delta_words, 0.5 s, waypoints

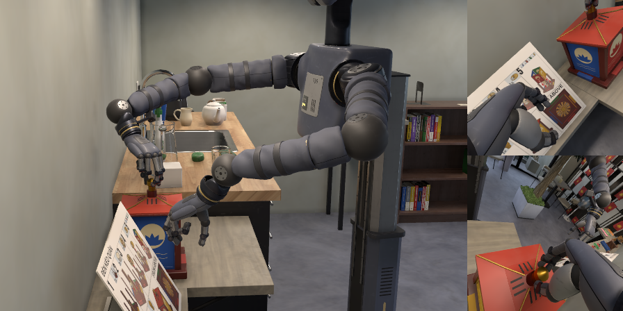R -227 469 1638, 6 100 -6, 75 -8 -66, 22, tips 15 27 125, 24 64 126, 6 64 126, -10 40 66, -21 39 60. L -99 532 1351, 3 99 13, 97 0 -26, 44, tips 15 -17 124, 23 -76 126, 6 -77 126, -10 -40 66, -22 -39 59. Base. Camera 735, 0 23 97, 100 -1 0

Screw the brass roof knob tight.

R away 1 tipaway 1 ccw 2 close 17t504535485i497480492m500484492r500500497l501500497 L up 1 away 2 close 1t500500500i500500500m500500500r500499499l500500500 B500500500
